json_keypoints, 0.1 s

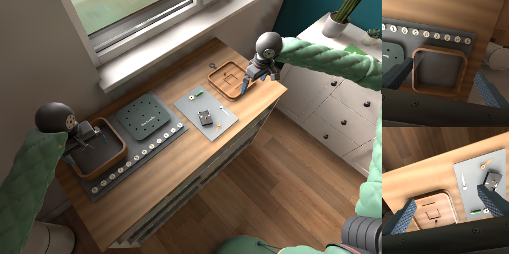R 705 -428 237, 0 0 -100, 0 100 0, 110. L 830 261 274, 0 0 -100, 0 100 0, 110. Base. Camera 395 168 968, 37 -30 -88, -62 -79 1
{"right": {"points": [705.1, -427.8, 356.6, 704.7, -492.7, 236.5, 704.8, -362.7, 236.7]}, "left": {"points": [829.9, 261.1, 393.9, 829.6, 326.4, 274.1, 829.7, 196.4, 273.8]}, "base": [0.0, 0.0, 0.000]}

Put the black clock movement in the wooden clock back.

{"right": {"points": [695.1, -405.4, 351.8, 695.0, -470.3, 231.8, 694.9, -340.3, 231.8]}, "left": {"points": [829.7, 261.4, 394.0, 829.6, 326.6, 274.1, 829.7, 196.6, 273.9]}}
